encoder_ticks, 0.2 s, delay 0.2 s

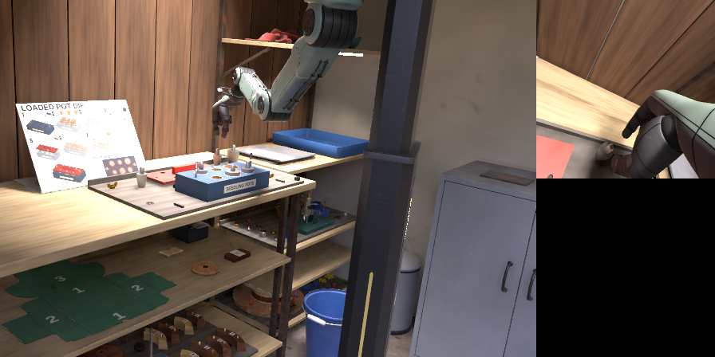R joints 51 47 60 8 -71 -13, 606 -568 155, -1 1 -100, 79 -61 -2, 18, tips 19 30 149, 20 82 150, 8 52 90, -13 48 79. Torso joints 703. Base. Camera -223 1355 528, 29 -92 -25, -94 -32 8
2624,2580,2726,2143,1239,1896,18,19,30,149,20,82,150,8,52,90,-13,48,79,703,0,0,2048

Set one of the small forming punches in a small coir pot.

2624,2613,2611,2152,1327,1876,18,19,30,149,20,82,151,8,53,90,-13,48,80,703,0,0,2048
